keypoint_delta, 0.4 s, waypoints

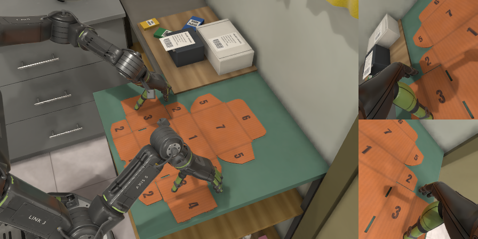R 31 937 538, -13 97 -19, 95 17 25, 96, tips 15 -12 123, 21 106 124, 4 106 125, -13 107 122, -28 105 102. L -104 938 860, -23 97 3, -82 -18 -55, 96, tips 15 12 123, 21 -101 126, 4 -106 126, -13 -107 122, -28 -105 102. Base. Camera 1728, -1 77 64, 100 1 0

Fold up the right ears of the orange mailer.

R500503500500501501500500501t500500501i500500500m500500500r500500500l500500500 L500504499500501500500501500t500499500i500496498m500500500r500500500l501499500 B500500500
